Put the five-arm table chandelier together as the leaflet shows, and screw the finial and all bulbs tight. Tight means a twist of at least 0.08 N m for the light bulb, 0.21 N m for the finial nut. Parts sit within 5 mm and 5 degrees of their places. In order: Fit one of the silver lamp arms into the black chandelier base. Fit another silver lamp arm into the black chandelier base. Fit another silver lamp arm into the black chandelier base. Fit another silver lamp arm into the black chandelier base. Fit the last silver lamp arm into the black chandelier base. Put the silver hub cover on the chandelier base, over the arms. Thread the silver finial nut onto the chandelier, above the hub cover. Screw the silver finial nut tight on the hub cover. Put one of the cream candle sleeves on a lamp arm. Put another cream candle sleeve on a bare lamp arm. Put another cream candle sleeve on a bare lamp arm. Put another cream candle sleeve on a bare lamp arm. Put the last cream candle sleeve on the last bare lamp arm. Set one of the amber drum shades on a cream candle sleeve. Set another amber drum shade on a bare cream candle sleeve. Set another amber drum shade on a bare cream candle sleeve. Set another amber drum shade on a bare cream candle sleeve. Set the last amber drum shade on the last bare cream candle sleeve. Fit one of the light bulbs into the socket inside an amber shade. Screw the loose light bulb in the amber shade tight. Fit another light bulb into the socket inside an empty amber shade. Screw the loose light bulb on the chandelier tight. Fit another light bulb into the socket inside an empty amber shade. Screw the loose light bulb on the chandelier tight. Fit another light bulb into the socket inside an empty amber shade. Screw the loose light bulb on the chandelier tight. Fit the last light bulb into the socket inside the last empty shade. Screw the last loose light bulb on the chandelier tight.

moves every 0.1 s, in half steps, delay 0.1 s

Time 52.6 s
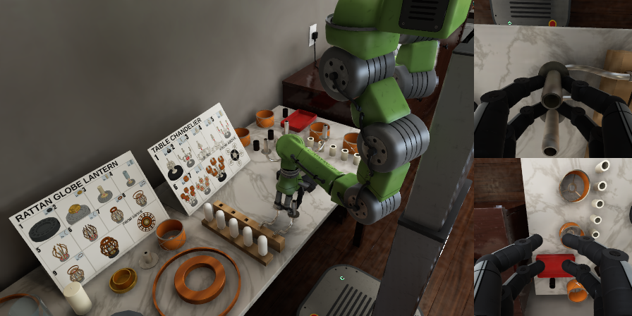C537 R609652598500600500434500425022t518481647i518519647m482519647r482481647e614611524 L524712459500600500434500425017t518516647i518483647m482487647r482513647e563645392

Lm500505500r500495500
Lm500505500r500495500
Lm500503500r500497500
Lt500494498i500509497m500508496r500492496
Lt500488495i500517493m500516491r500484491
Lt500485494i500522490m500521488r500479488
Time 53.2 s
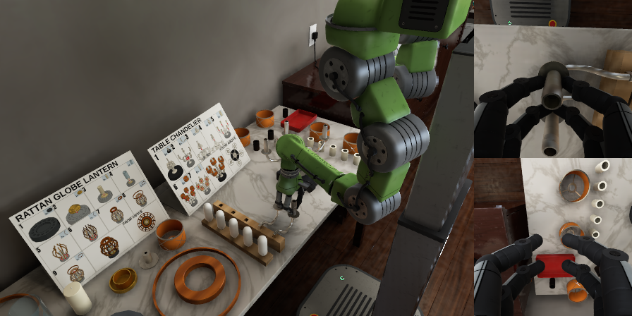C537 R609652598500600500434500425022t518481647i518519647m482519647r482481647e614611524 L524712459500600500434500425015t518516646i518484646m482494646r482506646e563645392

hold
Lt500486494i500521491
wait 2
L500482497
L500466497
L500458500
L503456500500502500500
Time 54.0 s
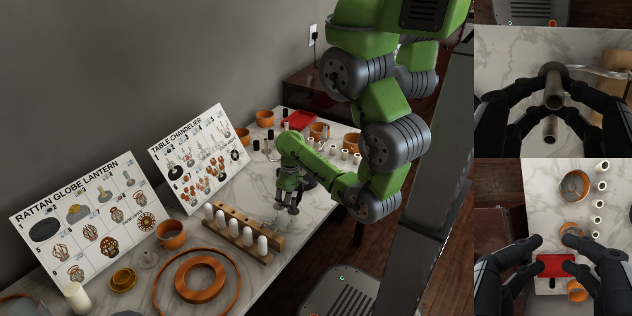C537 R609652598500600500434500425022t518481647i518519647m482519647r482481647e614611524 L524707459500600500434500425013t518515646i518486646m482495645r482505645e563644392

L515452505500510500500
L533452511499520499500
L561456521499538499500
L583462531499552499500
L598462539499562499500
